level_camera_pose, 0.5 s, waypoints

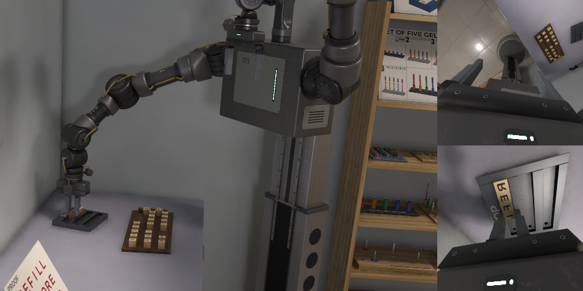R -467 778 1959, 0 100 0, 97 0 -24, 21. L 82 184 1609, 0 100 0, -64 0 77, 110. Camera 1562, 2 24 97, 100 -8 0
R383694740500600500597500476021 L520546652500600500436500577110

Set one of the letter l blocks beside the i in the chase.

R383694740500600500597500476036
